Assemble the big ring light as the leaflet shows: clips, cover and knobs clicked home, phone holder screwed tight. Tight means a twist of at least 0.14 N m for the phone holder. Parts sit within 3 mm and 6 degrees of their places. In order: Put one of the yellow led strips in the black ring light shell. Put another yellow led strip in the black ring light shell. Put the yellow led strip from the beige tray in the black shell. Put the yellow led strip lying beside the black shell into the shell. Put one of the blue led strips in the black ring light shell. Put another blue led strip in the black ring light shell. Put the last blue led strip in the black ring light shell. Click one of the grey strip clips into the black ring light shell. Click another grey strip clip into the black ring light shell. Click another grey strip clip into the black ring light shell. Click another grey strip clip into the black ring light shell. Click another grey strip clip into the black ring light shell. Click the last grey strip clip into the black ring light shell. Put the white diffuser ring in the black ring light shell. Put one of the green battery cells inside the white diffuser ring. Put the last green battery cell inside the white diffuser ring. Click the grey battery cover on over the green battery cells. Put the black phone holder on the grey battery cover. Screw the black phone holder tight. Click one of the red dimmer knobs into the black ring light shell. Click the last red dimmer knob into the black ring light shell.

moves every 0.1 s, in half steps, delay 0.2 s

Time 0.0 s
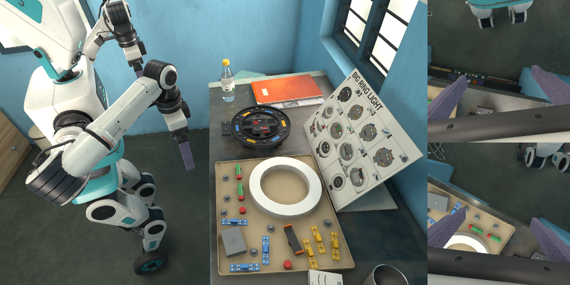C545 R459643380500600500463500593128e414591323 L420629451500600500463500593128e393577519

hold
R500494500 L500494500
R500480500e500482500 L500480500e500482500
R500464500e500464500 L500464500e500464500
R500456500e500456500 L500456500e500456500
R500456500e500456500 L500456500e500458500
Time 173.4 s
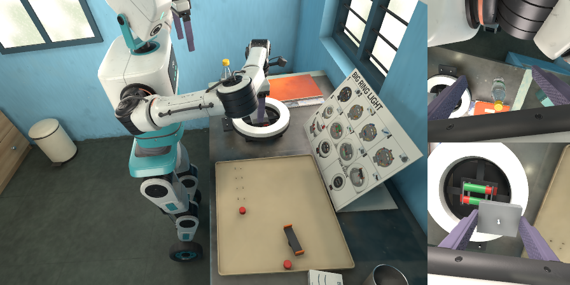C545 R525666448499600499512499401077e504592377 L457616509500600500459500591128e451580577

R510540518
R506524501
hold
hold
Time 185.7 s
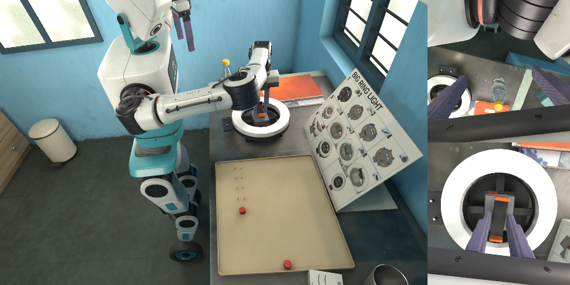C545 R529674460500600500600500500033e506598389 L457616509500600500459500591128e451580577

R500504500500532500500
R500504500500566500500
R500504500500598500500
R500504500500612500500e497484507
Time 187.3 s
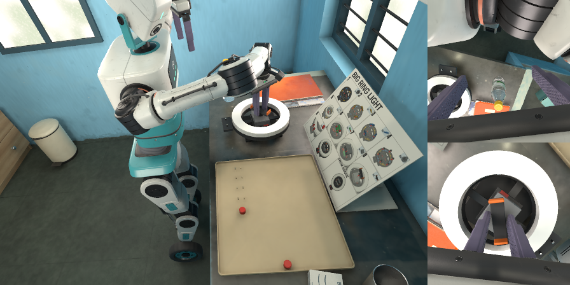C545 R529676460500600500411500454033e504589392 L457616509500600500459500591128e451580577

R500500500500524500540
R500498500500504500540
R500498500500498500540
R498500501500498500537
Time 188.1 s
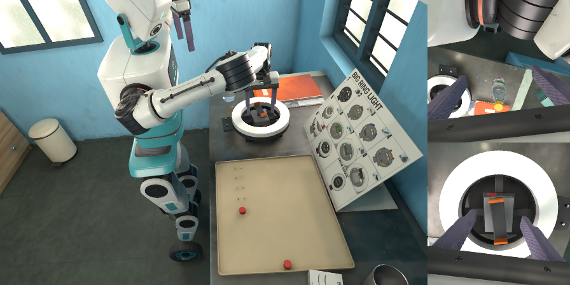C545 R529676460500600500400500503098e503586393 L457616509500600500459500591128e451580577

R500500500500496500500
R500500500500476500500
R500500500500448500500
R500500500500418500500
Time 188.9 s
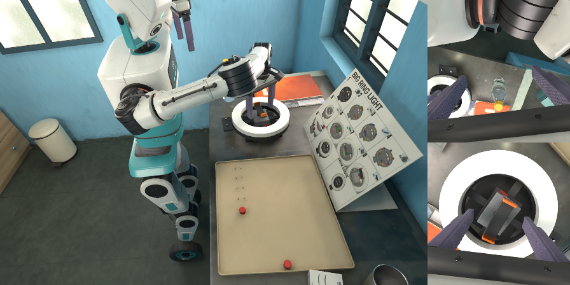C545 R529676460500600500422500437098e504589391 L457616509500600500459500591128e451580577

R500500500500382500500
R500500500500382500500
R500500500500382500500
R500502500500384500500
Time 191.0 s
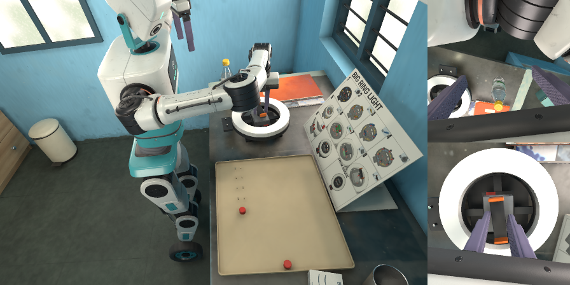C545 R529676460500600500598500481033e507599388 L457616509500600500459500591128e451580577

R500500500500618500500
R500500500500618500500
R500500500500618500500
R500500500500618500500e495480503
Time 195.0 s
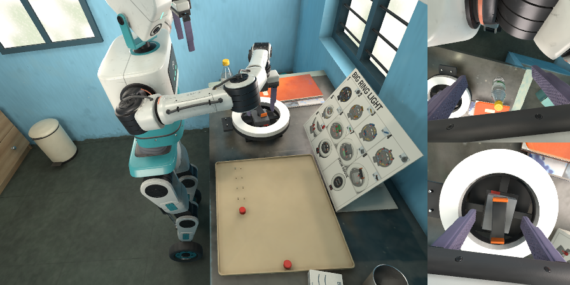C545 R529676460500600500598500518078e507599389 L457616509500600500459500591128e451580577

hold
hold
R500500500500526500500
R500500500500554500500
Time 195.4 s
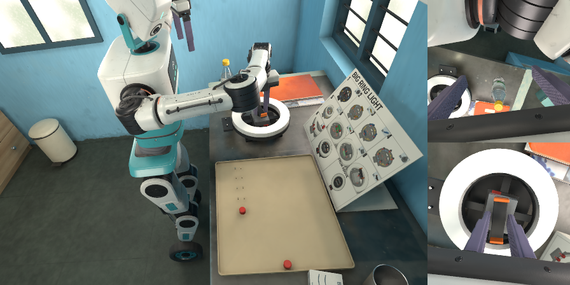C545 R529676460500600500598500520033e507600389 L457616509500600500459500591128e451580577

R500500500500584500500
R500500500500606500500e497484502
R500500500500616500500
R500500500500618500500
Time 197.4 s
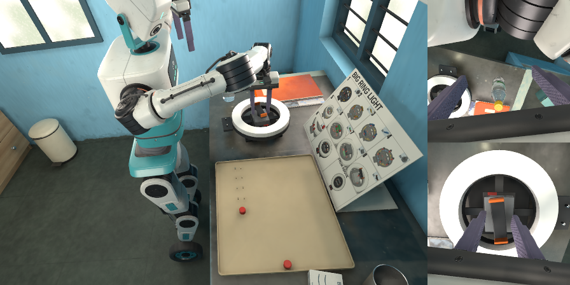C545 R529676460500600500400500503060e504586393 L457616509500600500459500591128e451580577

hold
hold
hold
R500500500500496500500
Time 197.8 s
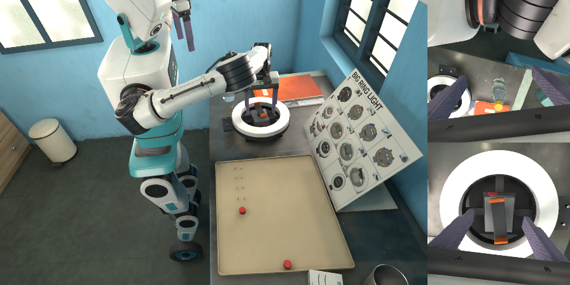C545 R529676460500600500400500502097e504587392 L457616509500600500459500591128e451580577

R500500500500476500500
R500500500500450500500
R500500500500418500500
R500500500500394500500
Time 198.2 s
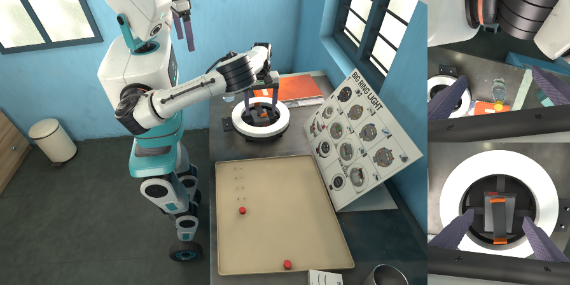C545 R529676460500600500400500494097e504587392 L457616509500600500459500591128e451580577

R500500500500384500500
R500500500500382500500
R500500500500382500500
R500500500500384500500e502510496
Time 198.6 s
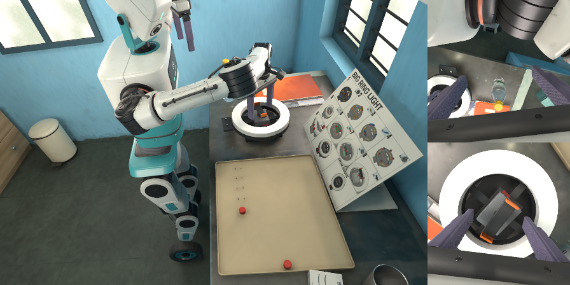C545 R529676460500600500430500429097e505591391 L457616509500600500459500591128e451580577

R500500500499384498500
R500500500500382500500
R500502500500382500500
R500500500502384499500
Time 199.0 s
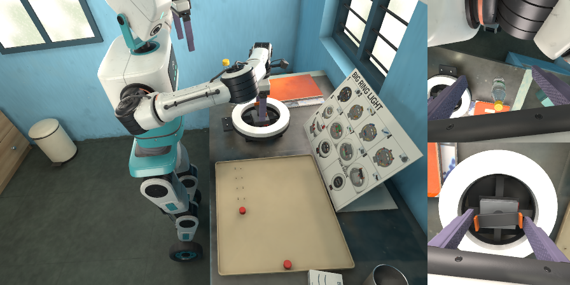C545 R529676460500600500512500401097e506594390 L457616509500600500459500591128e451580577

R500500500500382500500
R500500500500382500460
R500502500500384500460
R500500500500392500460
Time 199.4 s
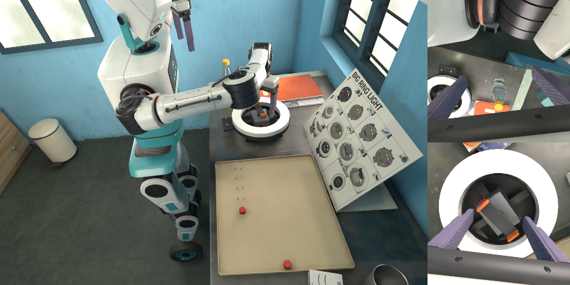C545 R529676460500600500585500448097e506598389 L457616509500600500459500591128e451580577

R500500500500432500500
R500500500500476500460
R500500500500496500465
hold
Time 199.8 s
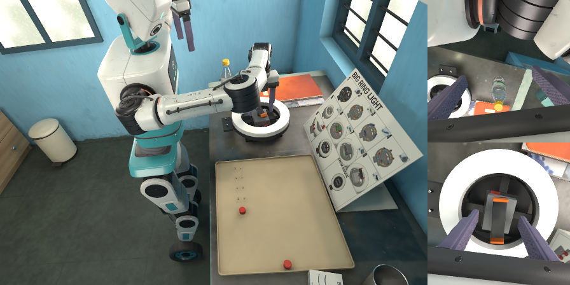C545 R529676460500600500598500518068e507600388 L457616509500600500459500591128e451580577

hold
hold
R500500500500526500500e498490501
R500500500500556500500
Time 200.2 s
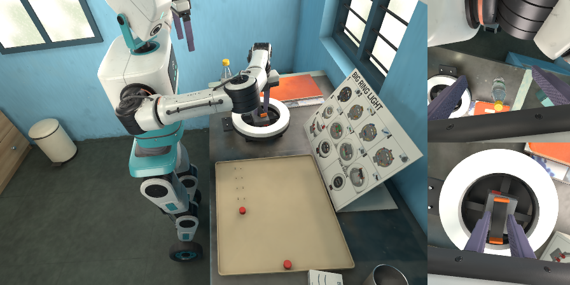C545 R529676460500600500598500520033e507600388 L457616509500600500459500591128e451580577

R500500500500584500500
R500500500500606500500
R500500500500616500500
R500500500500618500500
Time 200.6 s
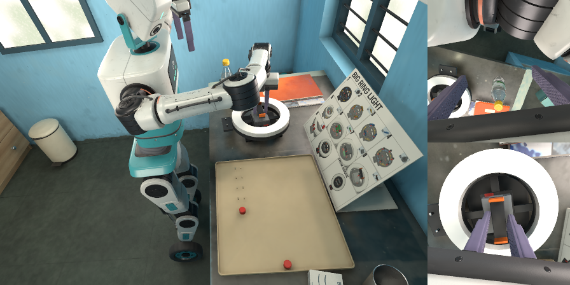C545 R529676460500600500596500471033e507598389 L457616509500600500459500591128e451580577

R500500500500618500500
R500500500500618500500e496480505
R500500500500618500500
R500500500500616500500
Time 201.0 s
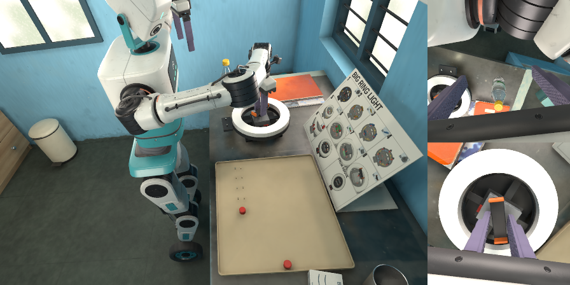C545 R529676460500600500538500407033e506596389 L457616509500600500459500591128e451580577

R500498500500616500500
R500498500500618500500
R500500500500618500500
R500500500500618500500
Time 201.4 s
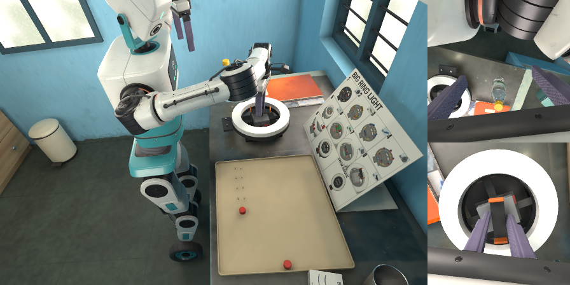C545 R529676460500600500452500412033e505592390 L457616509500600500459500591128e451580577

R500500500500618500500e492476510
R500500500500610500540
R500500500500568500540
R500498500500524500540
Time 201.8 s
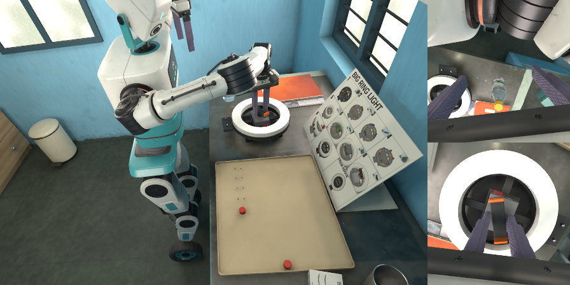C545 R529676460500600500402500483033e504588392 L457616509500600500459500591128e451580577

R500498500500504500540
R500500500500500500540
R500500500500498500540
R500500500500498500529
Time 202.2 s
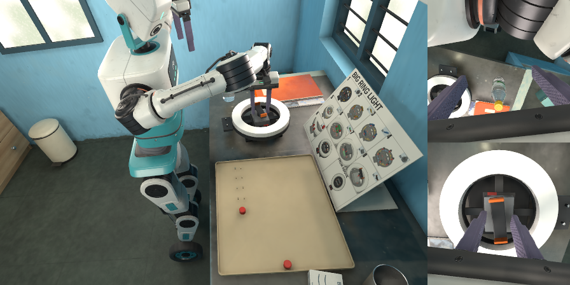C545 R529676460500600500400500503058e503586393 L457616509500600500459500591128e451580577

hold
hold
hold
R500500500500496500500
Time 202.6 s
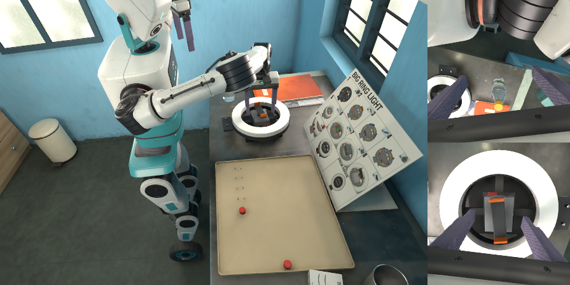C545 R529676460500600500400500502098e504586393 L457616509500600500459500591128e451580577

R500500500500476500500
R500500500500448500500
R500502500500418500500
R502500499500394500500
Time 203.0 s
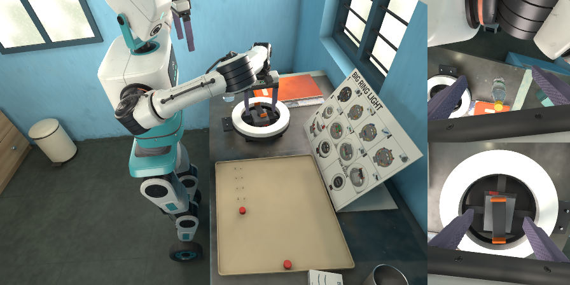C545 R529676460500600500401500489098e504587392 L457616509500600500459500591128e451580577

R502500499500384500500
R500500500500384500500
R500500500500384500500
R500500500500382500500
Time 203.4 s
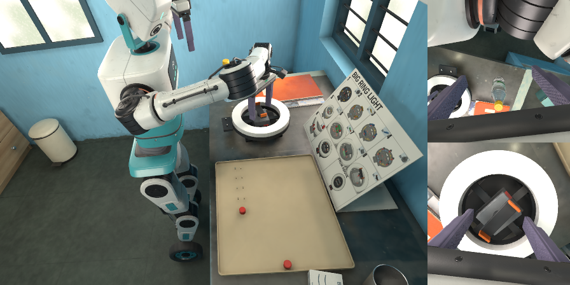C545 R529676460500600500438500421098e505591391 L457616509500600500459500591128e451580577

R500500500499382498500
R500500500499382498500
R500500500500382500500e501508494
R500502500501384502500
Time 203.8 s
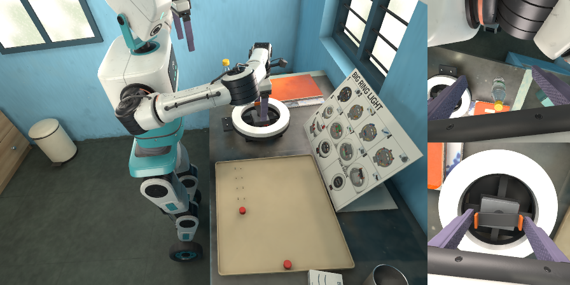C545 R529676460500600500523500403098e506595390 L457616509500600500459500591128e451580577

R500500500500384500500
R500500500500382500460
R498500501500382500460
R500500500500392500460
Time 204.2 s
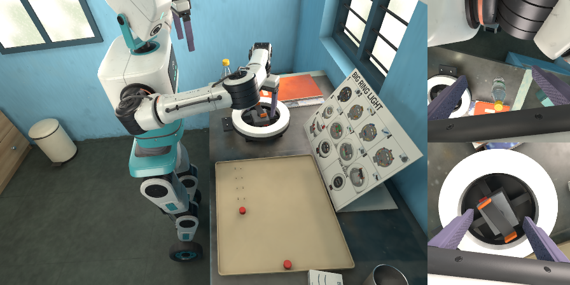C545 R529676460500600500590500457098e506597389 L457616509500600500459500591128e451580577

R500500500500432500500
R500500500500476500460
R500500500500498500471
hold
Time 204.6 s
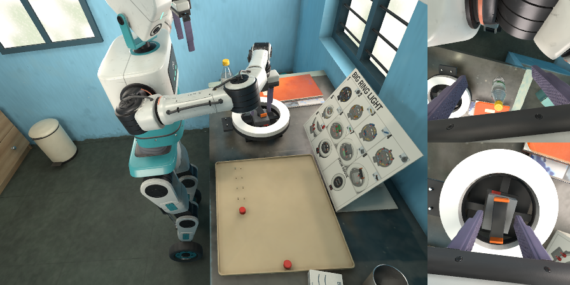C545 R529676460500600500598500520058e507600389 L457616509500600500459500591128e451580577

hold
R500500500500500500500
hold
hold
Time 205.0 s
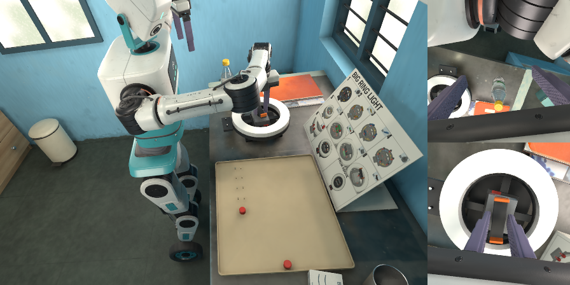C545 R529676460500600500598500519033e507600389 L457616509500600500459500591128e451580577

R500500500500524500500
R500500500500554500500
R500500500500582500500e498486504
R500500500500604500500
R500500500500616500500
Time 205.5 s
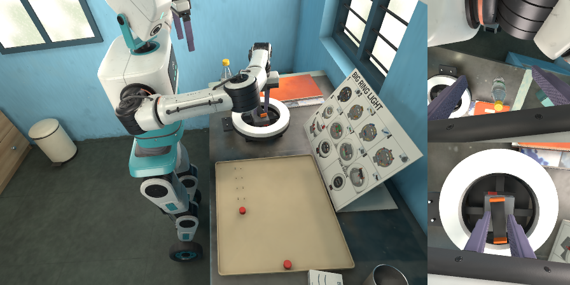C545 R529676460500600500600500492033e507600389 L457616509500600500459500591128e451580577

R500500500500618500500
R500500500500618500500
R500500500500618500500
R500500500500618500500
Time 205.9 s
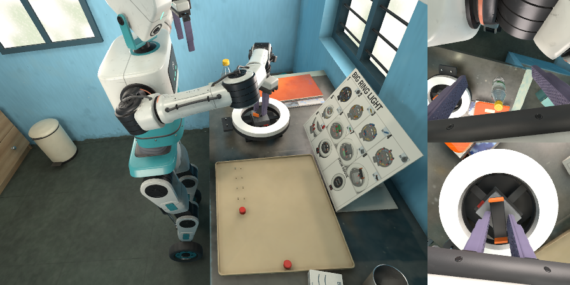C545 R529676460500600500558500419033e506597389 L457616509500600500459500591128e451580577

R500500500500618500500e496480505
R500500500500618500500
R500500500500618500500
R500500500500618500500
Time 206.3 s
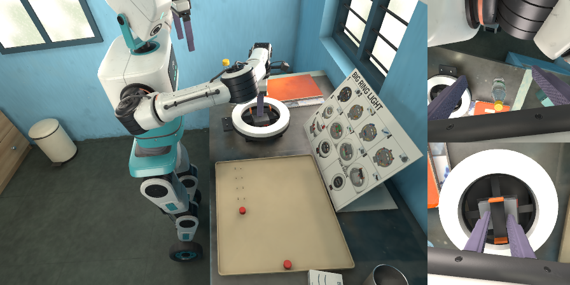C545 R529676460500600500473500404033e506594390 L457616509500600500459500591128e451580577

R500500500500618500500
R500500500500618500500
R500500500500608500540e492478510
R500500500500568500540
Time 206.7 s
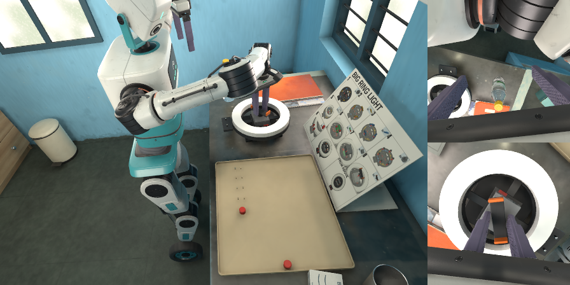C545 R529676460500600500408500462033e505590391 L457616509500600500459500591128e451580577

R500498500500524500540
R500498500501504502540
R500500500501500502540
R500502500498498501524
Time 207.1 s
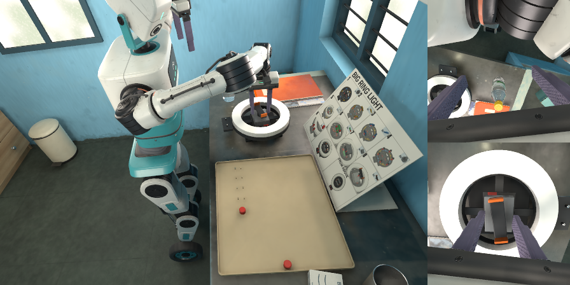C545 R529676460500600500400500502065e504587392 L457616509500600500459500591128e451580577

R500500500
hold
hold
hold
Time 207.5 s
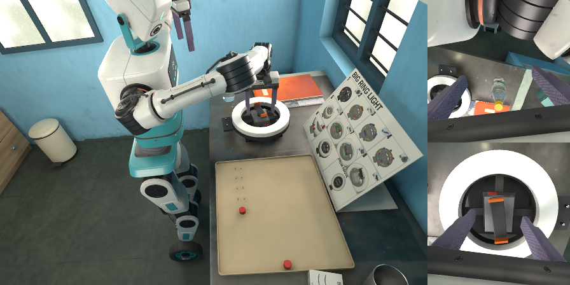C545 R529676460500600500400500502097e504587393 L457616509500600500459500591128e451580577

R500500500500496500500
R500500500500476500500
R500500500500448500500
R500500500502418499500
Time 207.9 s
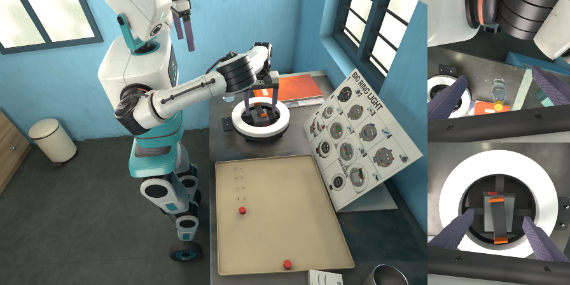C545 R529676460500600500400500498097e504587393 L457616509500600500459500591128e451580577

R502500499502396499500
R500502500500384500500
R501500502500382500500
R500500500499382498500
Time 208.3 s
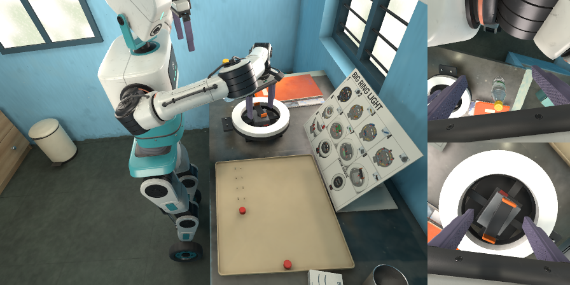C545 R529676460500600500423500437097e505590391 L457616509500600500459500591128e451580577

R500500500499384498500
R500500500500384500500
R500500500500382500500e502510496
R500500500500382500500
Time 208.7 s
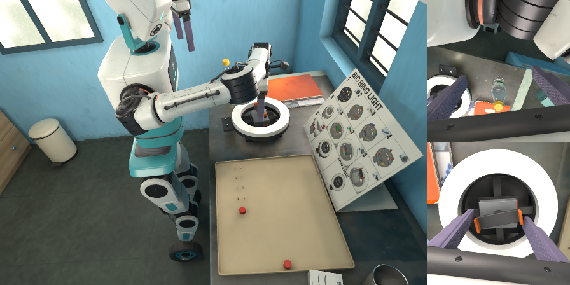C545 R529676460500600500501500400097e506594390 L457616509500600500459500591128e451580577

R500500500500382500500
R502500499500384500500
R499500498500384500460
R500502500500382500460
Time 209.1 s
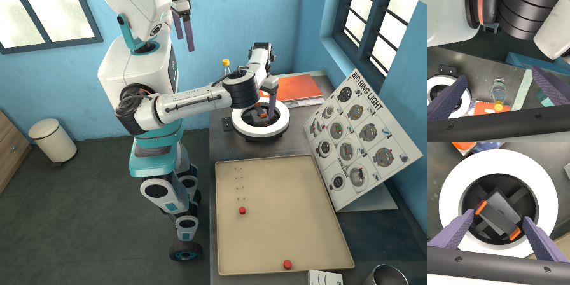C545 R529676460500600500579500439097e506597389 L457616509500600500459500591128e451580577

R500502500500390500460
R500500500500432500500
R500500500500476500460
R500500500500498500461
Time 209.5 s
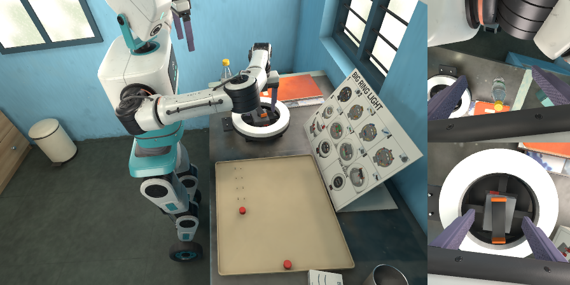C545 R529676460500600500599500516083e507600388 L457616509500600500459500591128e451580577

hold
hold
hold
hold
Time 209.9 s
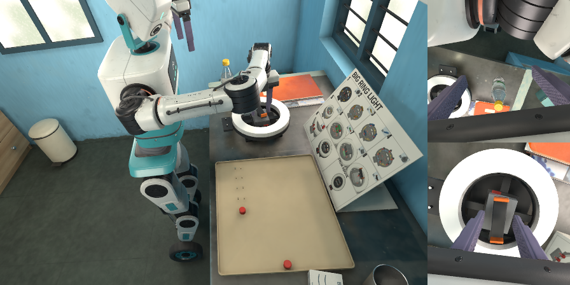C545 R529676460500600500598500520045e507600388 L457616509500600500459500591128e451580577

hold
R500500500500534500500e498490501
R500500500500572500500
R500500500500596500500
R501500502500610500500
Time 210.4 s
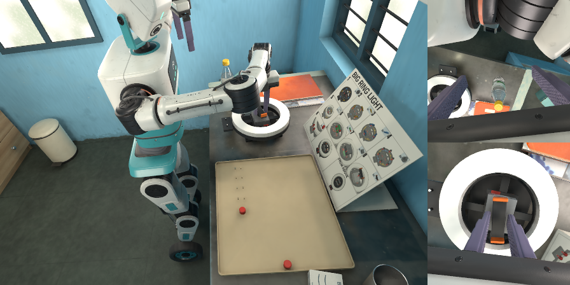C545 R529676460500600500600500510033e507600388 L457616509500600500459500591128e451580577

R501500502500616500500
R501498502500618500500
R500498500500618500500e497482502
R500500500500618500500
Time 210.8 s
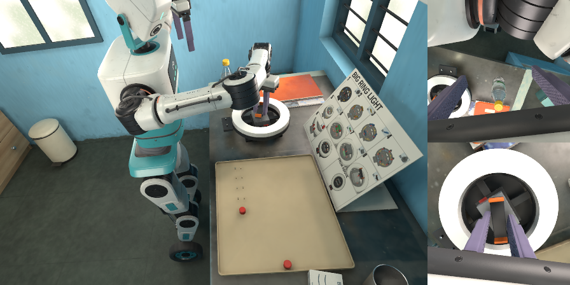C545 R529676460500600500576500435033e506598389 L457616509500600500459500591128e451580577

R500500500500618500500
R500500500500618500500
R500500500500618500500
R500500500500610500540
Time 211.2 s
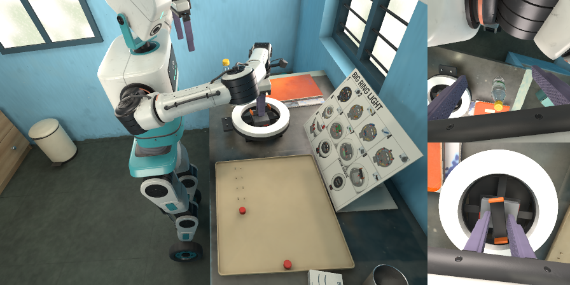C545 R529676460500600500497500400033e506594390 L457616509500600500459500591128e451580577

R500500500500568500540
R500500500500524500540
R500500500500502500540
R500500500500498500531
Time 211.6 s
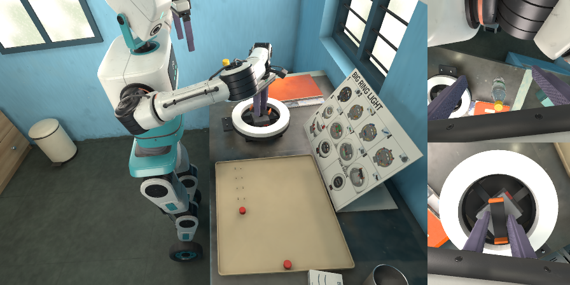C545 R529676460500600500430500428046e505592390 L457616509500600500459500591128e451580577

hold
hold
hold
R500500500500496500500
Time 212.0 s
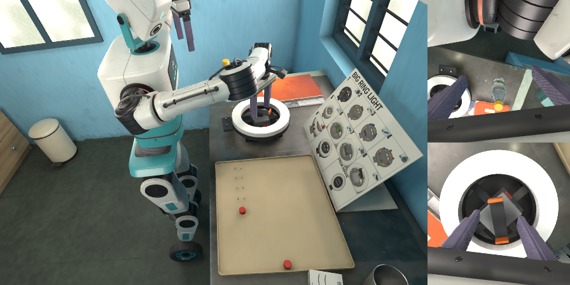C545 R529676460500600500430500429083e505592390 L457616509500600500459500591128e451580577

R500500500500476500500
R500500500500448500500
R500500500500418500500e501504502
R500500500500396500500
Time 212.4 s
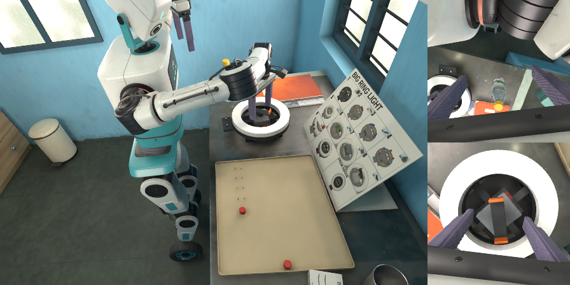C545 R529676460500600500435500424098e505592390 L457616509500600500459500591128e451580577

R500500500500384500500
R499500498500382500500
R500500500500382500500
R500500500500382500500
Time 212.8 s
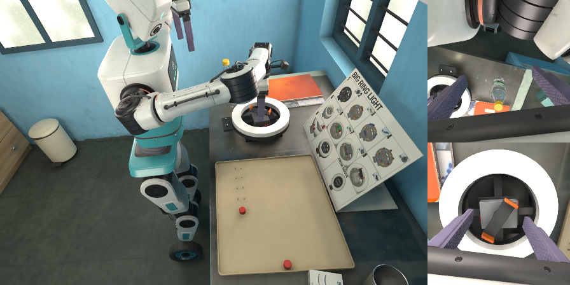C545 R529676460500600500504500400098e506594390 L457616509500600500459500591128e451580577

R500500500502384499500
R500500500502384499500
R500500500500382500500
R500500500500382500500
